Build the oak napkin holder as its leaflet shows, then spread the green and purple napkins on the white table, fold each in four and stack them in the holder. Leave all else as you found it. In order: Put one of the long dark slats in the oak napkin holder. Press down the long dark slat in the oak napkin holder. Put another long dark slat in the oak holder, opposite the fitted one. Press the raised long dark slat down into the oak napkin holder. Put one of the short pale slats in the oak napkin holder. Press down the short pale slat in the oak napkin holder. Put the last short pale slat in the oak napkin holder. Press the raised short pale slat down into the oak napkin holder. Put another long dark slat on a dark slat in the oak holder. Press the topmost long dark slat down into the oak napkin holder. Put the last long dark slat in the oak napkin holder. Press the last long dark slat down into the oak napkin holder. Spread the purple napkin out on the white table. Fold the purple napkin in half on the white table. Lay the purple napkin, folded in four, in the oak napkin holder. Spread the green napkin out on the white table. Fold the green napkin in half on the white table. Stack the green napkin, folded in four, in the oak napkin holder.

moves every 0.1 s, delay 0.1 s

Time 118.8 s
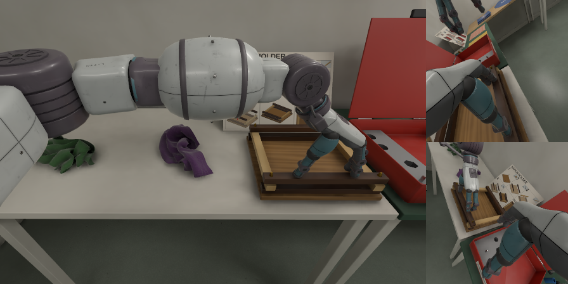C535 R639552337500600500436500577119t521488652i530628654m506628655e674539216 L571587345501600500400501494118t520512652i529373654m505374654e433532331 E500535

L500498501i502500500m500498500
L501486501e499489499
L500477500t502501500
L499481499t499502500i500495499
Li499494498
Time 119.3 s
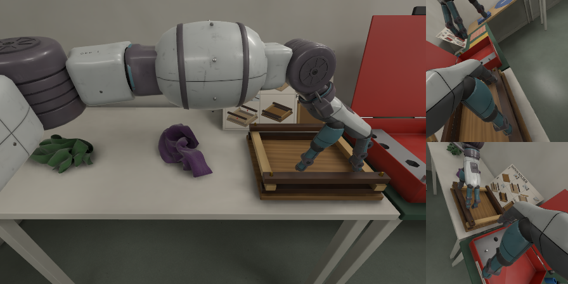C535 R639552336500600500436500577119t521488652i530628654m506628655e673538215 L570580344500600500400500495116t523511653i531377656m506372655e433528329 E500535

hold
L501501501t499501500
hold
hold
hold
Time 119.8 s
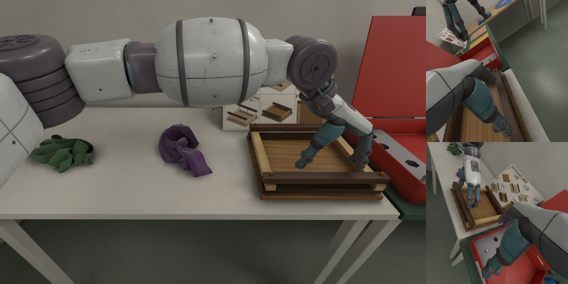C535 R639552336500600500436500577119t521488652i530628654m506628655e674538216 L571579344500600500400500495119t522513652i530371654m506372655e433527329 E500535

R489500502500504503500t500507501i500497501m500497500 L494486500
R478501505500509506500t500511501i500493501m500494500 L486472501
R468500506500513507500t500513501i500490501m500490500 L476462503498498499500e477484494
R463500507500515509500t500512500i500490500m500489500 L467461504497495497500e469486492
R461501508500516510500t500511500i500491499m500489500 L457467507495492496500e456494489
